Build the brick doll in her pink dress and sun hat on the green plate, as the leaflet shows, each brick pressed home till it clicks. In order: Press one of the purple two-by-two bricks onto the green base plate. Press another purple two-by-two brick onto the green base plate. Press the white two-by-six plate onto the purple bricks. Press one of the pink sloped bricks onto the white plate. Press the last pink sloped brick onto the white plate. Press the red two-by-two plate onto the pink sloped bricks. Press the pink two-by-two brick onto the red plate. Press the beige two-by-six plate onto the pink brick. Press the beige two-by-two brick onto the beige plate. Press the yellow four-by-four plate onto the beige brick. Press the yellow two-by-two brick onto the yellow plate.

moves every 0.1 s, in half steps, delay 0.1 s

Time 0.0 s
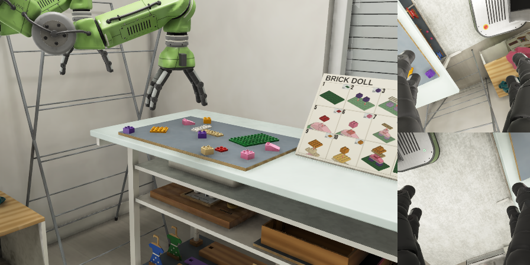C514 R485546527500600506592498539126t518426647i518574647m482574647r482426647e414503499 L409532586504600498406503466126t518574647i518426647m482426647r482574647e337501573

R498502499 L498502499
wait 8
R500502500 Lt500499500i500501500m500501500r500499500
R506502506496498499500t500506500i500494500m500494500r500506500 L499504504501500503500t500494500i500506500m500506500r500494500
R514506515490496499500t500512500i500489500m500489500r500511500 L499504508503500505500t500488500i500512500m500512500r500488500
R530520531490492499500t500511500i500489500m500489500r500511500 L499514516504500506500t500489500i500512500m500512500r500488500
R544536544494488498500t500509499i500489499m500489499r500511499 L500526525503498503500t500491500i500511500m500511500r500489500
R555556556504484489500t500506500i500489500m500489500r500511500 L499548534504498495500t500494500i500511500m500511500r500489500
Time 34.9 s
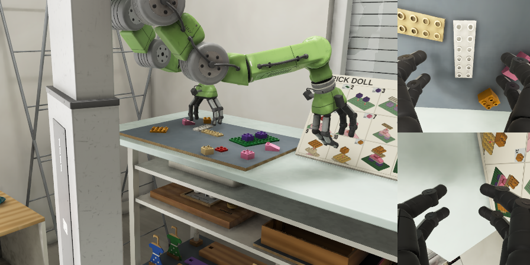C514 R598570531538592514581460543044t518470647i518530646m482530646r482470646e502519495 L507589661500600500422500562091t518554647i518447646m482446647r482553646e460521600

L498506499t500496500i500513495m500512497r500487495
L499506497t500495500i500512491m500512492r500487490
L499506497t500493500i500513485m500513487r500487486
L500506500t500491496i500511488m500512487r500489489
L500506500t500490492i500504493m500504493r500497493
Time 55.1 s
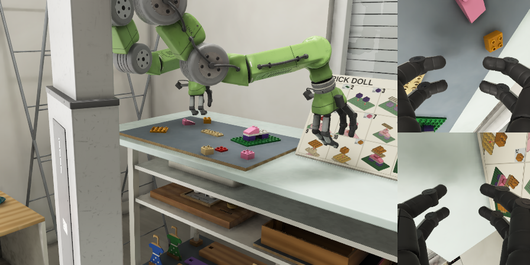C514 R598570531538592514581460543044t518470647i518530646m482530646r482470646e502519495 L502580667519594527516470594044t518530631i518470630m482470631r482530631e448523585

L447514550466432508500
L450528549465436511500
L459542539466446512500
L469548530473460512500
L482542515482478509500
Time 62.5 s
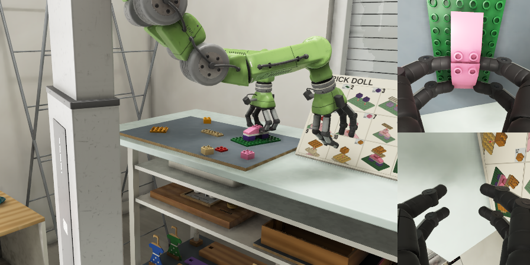C514 R598570530538592514581460543044t518470647i518530646m482530646r482470646e502519495 L558589619500600503445498584026t518522629i518480630m482479630r482521630e486514592

L498504499
L498506499
L498508499t500494498i500510496r500486493
L498514499
L498518499
L498522499
L498526499
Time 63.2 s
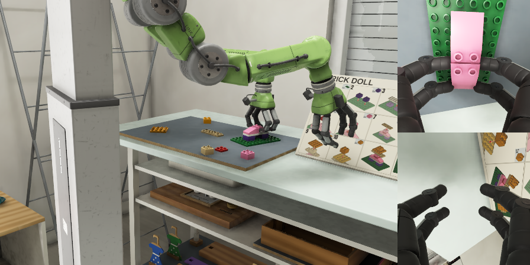C514 R598570530538592514581460543044t518470647i518530646m482530646r482470646e502519495 L558590620501600503445498584026t518522629i518480629m482479629r482522629e486514593

L498528499
L496526499i500511495r500487495
L496526499
hold
hold
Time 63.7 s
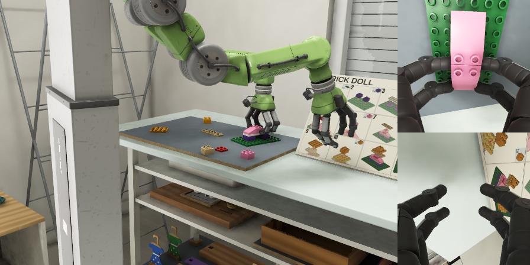C514 R598570530538592514581460543044t518470647i518530646m482530646r482470646e502519495 L558591619501600503445498584026t518523629i518480628m482480629r482522628e487514593

hold
L496512499499500502500t500497499i500506499m500506498r500493498
L498502499500500500500t500500501i500501500m500501500r500499500
L498502499t500501500i500499500m500499500r500501500
L498502499t500502500i500498500m500499500r500501500
L496502499500502500500t500502500i500498500m500498500r500501500
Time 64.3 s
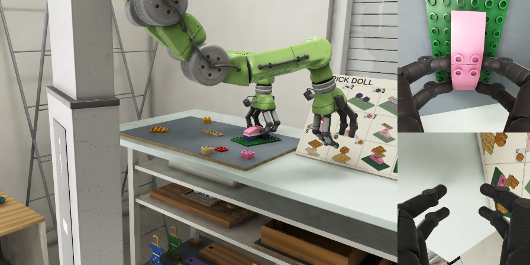C514 R598570531538592514581460543044t518470647i518530646m482530646r482470646e502519495 L558591620501600503445498584030t518525630i518479628m482478629r482524629e486514592

L496500499t500503500i500498500m500498500r500502500
L496488499501500498500t500507501i500491502m500489502r500509503
L495476496503500492500t500510507i500486510m500485510r500513510
L479466487506498477500t500514514i500480518m500481517r500518517
L457464471510498463500t500514515i500484515m500485514
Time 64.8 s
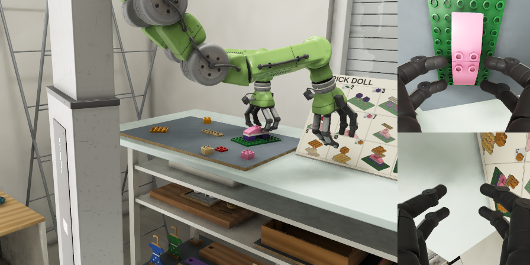C514 R598570531537592514581460543044t518470647i518530646m482530646r482470646e502519495 L557586618508600505445500584056t519536637i518464638m482463639r482538639e479517590

L428474451511496455500i500490509m500491508r500508508
L408488435506494456500i500496502
L395498425499494470500t500502501
L392502419493494489500t500500499
L396504421488492511500t500501499
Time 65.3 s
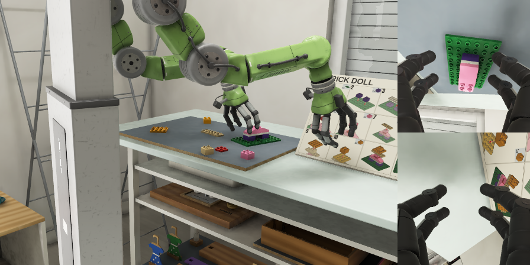C514 R598570530538592514581460543044t518470647i518530646m482530646r482470646e502519495 L532582600534594509442513581076t519546646i518454646m482454647r482546647e439526576

L403508425485492531500
L423520440487494546500
L445530456487496551500
L471528473492498537500
L487522487496498520500
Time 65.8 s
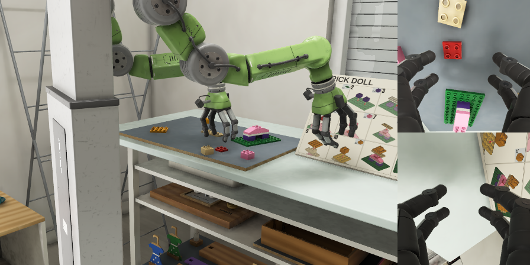C514 R598570531538592514581460543044t518470647i518530646m482530646r482470646e502519495 L517586588503600501437501577076t519546646i518454646m482454647r482546647e438524576

L495514496
hold
hold
hold
L501518498
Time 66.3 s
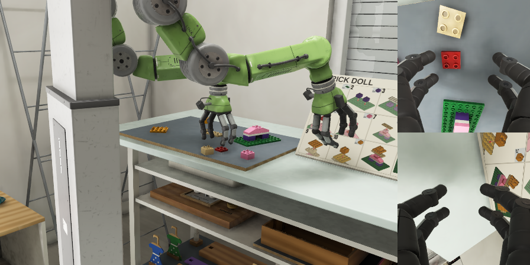C514 R598570530538592514581460543044t518470647i518530646m482530646r482470646e502519495 L516588588500600500436500577076t519546646i518454646m482454647r482546647e439525576

L503534499
L501536498499500502500
L498526499
L492516506
L484508516
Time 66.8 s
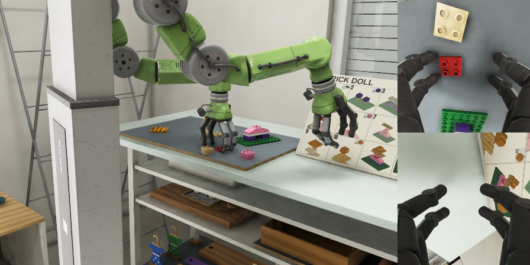C514 R598570531538592514581460543044t518470647i518530646m482530646r482470646e502519495 L516594588500600500436500577076t519546646i518454646m482454647r482545647e440526576

L478504522r500501500
L477504524
L483504520
L488504511r500502500
L495496503r500503500
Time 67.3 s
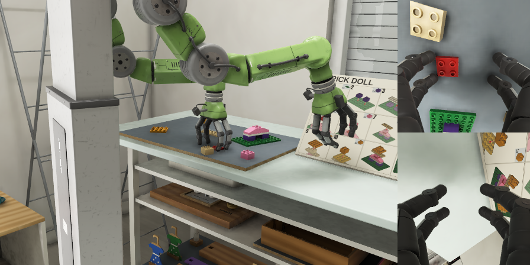C514 R598570530538592514581460543044t518470647i518530646m482530646r482470646e502519495 L512594593500600500436500577076t519546646i518454646m482453647r482545647e438525576

L499486497500498500500m500502500
L501476498m500501500r500501500
L498474499
L501482498500494500500r500499500
L501494496500484500500
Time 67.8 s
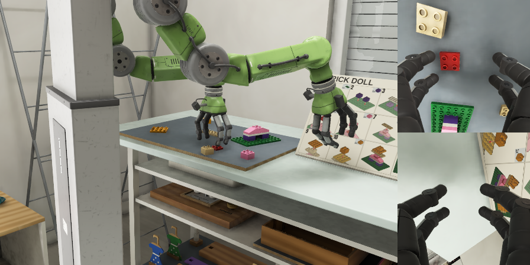C514 R598570531538592514581460543044t518470647i518530646m482530646r482470646e502519495 L512589592500600500434500575076t519546646i518454646m482454647r482547647e437525576

L504500493500468500500
L507500492500452500500
L508498488500440500500
L509498486500434500500
L509500486500436500500
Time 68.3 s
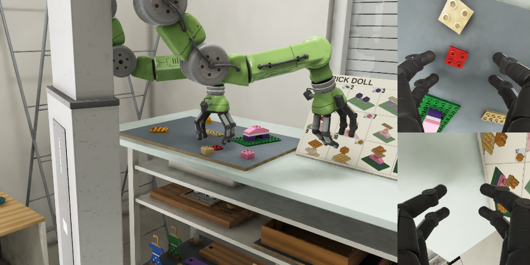C514 R598570531538592514581460543044t518470647i518530646m482530646r482470646e502519495 L514588590500600500408500540076t519546646i518454646m482454647r482546647e439525576

L508502490500444500500
L504502493500458500500
L502500494500474500500
L499502497498488499500
hold
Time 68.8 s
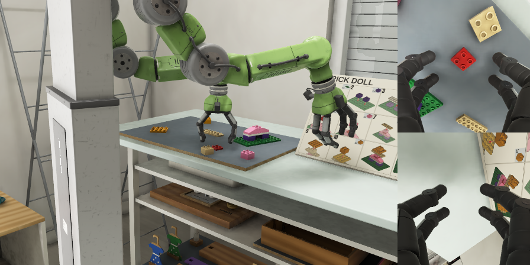C514 R598570531538592514581460543044t518470647i518530646m482530646r482470646e502519495 L516588588499600500400499508076t519546646i518454646m482454647r482546647e440526576

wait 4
L499502497
hold
hold
hold
L498496499t500494496i500506496m500506495r500494496
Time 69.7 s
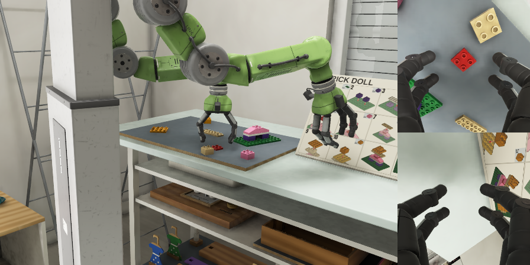C514 R598570531538592514581460543044t518470647i518530646m482530646r482470646e502519495 L516588588500600499400500509076t519546646i518454646m482454647r482546647e440526576

L498492499t500490491i500512488m500511487r500489488
L498494499503500499500t500487486i500513485m500513485r500487485
L498502499t500489489i500508492m500507493r500492492
L498520499t500495499i500502502m500502502r500498502
L497534501t500505505i500500497m500500497r500500497
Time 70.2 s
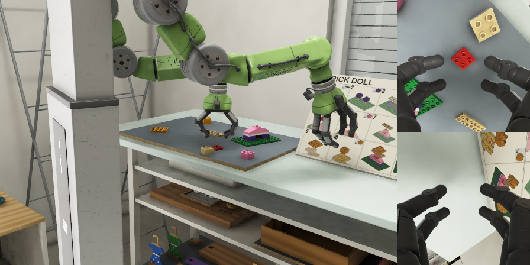C514 R598570530538592514581460543044t518470647i518530646m482530646r482470646e502519495 L516589588500600500400500508048t519531635i518467636m482467636r482533636e439526576

L497534501t500504501i500502496m500502496r500498496
L498524499t500500494
L500514500t500495493m500501498r500498498
L498510499t500496497i500504498m500504498r500496498
L498506499t500494499i500509497m500509497r500491497
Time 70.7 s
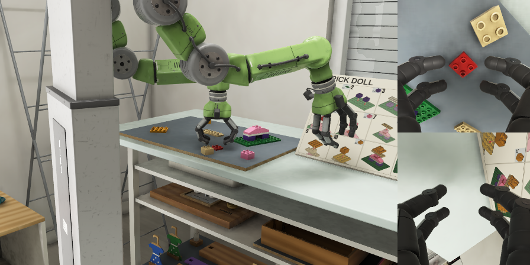C514 R598570531538592514581460543044t518470647i518530646m482530646r482470646e502519495 L516593588500600500400500509045t519531631i518470630m482470630r482530630e440527576

Lt500500501i500501500m500500501r500499500
Lt500497499i500502500m500503500r500498500
Lt500502500i500495502m500495502r500505502
L498504499t500497500i500502501m500502501r500498501
L500512500500502500500t500495500i500504501m500504501r500496501
L501520498500504500500t500493500m500505500
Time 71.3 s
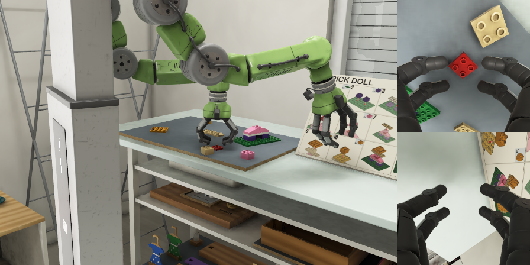C514 R598570531538592514581460543044t518470647i518530646m482530646r482470646e502519495 L516594588500600500400500509039t519528631i518473630m482473631r482527631e440527576

L501522498i500505500m500505500r500495500
L500520500t500497500i500505500m500505500r500495500
Li500505500m500505500r500495500
Lt500498500i500505500m500505500r500495500
Lt500497500i500505500m500505500r500495500
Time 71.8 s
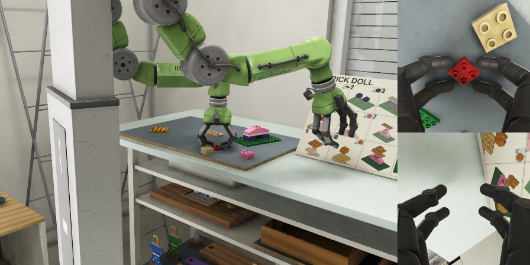C514 R598570531538592514581460543044t518470647i518530646m482530646r482470646e502519495 L516598588500600500401500510024t519521631i518481631m482481631r482519631e440527576

L498502499t500496500i500505500m500505500r500495500
Lt500496500i500505500m500505500r500495500
Lt500496500i500505500m500505500r500495500
Lt500496500i500505500m500505500r500495500
Lt500496500i500500499m500500499r500500499
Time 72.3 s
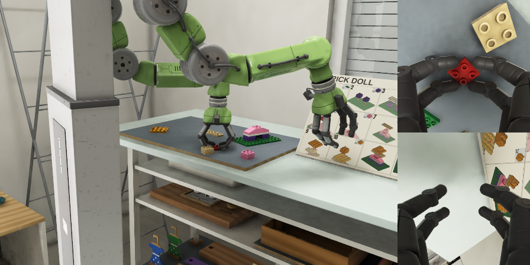C514 R598570530538592514581460543044t518470647i518530646m482530646r482470646e502519495 L516598588500600500401500510013t519516631i518487631m482487631r482514632e440527576

Lt500495500i500500499m500500499
Lt500499499i500504498m500504498r500496498
Lt500498497i500508496m500509496r500492496
L500500500t500498497i500510496m500510495r500491496
L498488499i500509496
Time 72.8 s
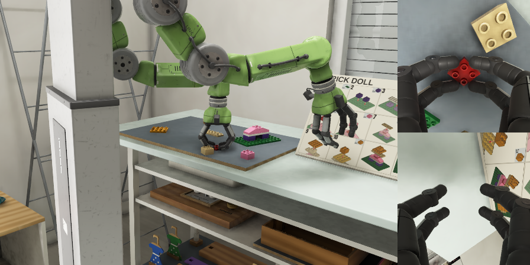C514 R598570531538592514581460543044t518470647i518530646m482530646r482470646e502519495 L516598588500600500401500510011t519514631i518487631m482487631r482515631e440527576

L500474500501500496500
L506452506503502486500t500496497r500490495
L518436516505502472500r500489495
L539440534510504457500m500509495
L561456550515506450500t500495497i500509495m500510494r500488494
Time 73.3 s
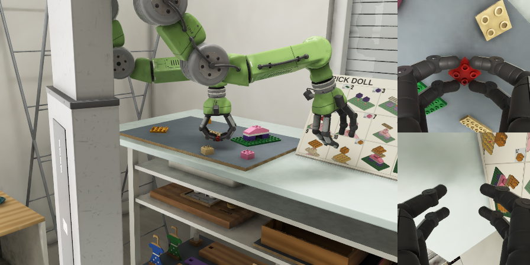C514 R598570531538592514581460543044t518470647i518530646m482530646r482470646e502519495 L519586591514599503402513512010t519514630i518488631m482487631r482515632e433526575

L582474563515506463500i500510495m500511494r500487494
L597488575512508483500r500487493
L605496577505508510500
L600498574496508530500
L583496562489506545500
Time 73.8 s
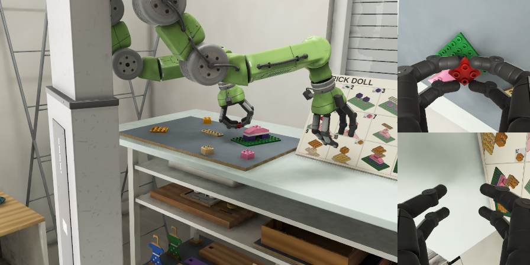C514 R598570530538592514581460543044t518470647i518530646m482530646r482470646e502519495 L545581610525597508405523520010t519514630i518488631m482488631r482515632e456526581

L561496546486504548500
L532498523490502535500
L512502508495502515500
L498508499499500504500
L497506501
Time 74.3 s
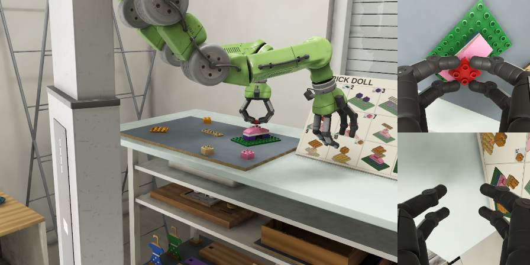C514 R598570531538592514581460543044t518470647i518530646m482530646r482470646e502519495 L553581616500600500402500522010t519514630i518488631m482488631r482515632e480517590

L498506499
hold
hold
hold
L501506498501502503500
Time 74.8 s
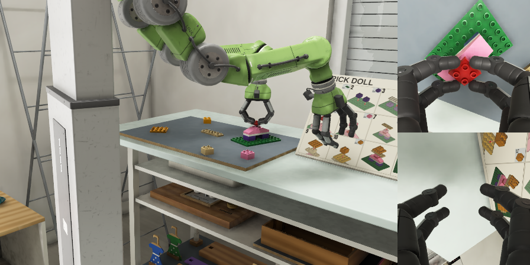C514 R598570531538592514581460543044t518470647i518530646m482530646r482470646e502519495 L553582617500600500402500522010t519514630i518488631m482488631r482515632e480517590

L501510498503504505500
L501512498503502503500
L500510500
hold
L499504497
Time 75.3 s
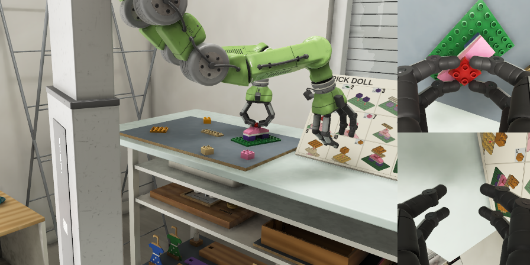C514 R598570530538592514581460543044t518470647i518530646m482530646r482470646e502519495 L553584616498600502403498523010t519514630i518488631m482488631r482515632e482517590

L501504498
L502504501
L499502504r500486492
L497502503
L495502503
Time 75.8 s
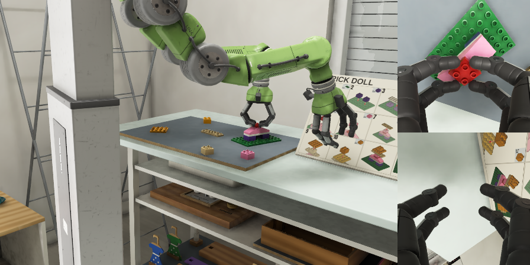C514 R598570530538592514581460543044t518470647i518530646m482530646r482470646e502519495 L554584616498600502403498523010t519514630i518488631m482488631r482515632e482517590

L494502500
L496504499
L501504496
L501506498
L500508500
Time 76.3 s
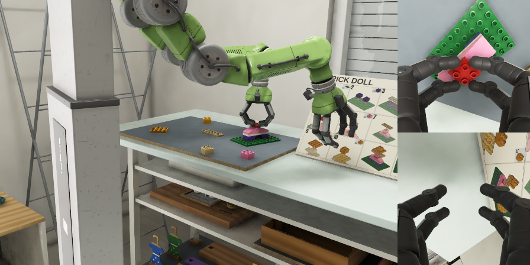C514 R598570530538592514581460543044t518470647i518530646m482530646r482470646e502519495 L553584616498600502403498523010t519514630i518488631m482488631r482515632e482517590

L500512500
L498518499
L498522499
L498524499
L496524501i501509496m501510495
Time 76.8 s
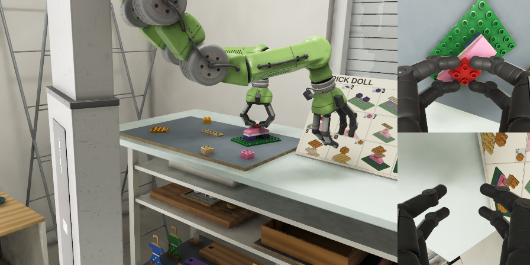C514 R598570530538592514581460543044t518470647i518530646m482530646r482470646e502519495 L554585616499600502403498523011t519515630i518488630m482488630r482515631e482517590

L496528501i500510495r500486494
hold
hold
hold
hold
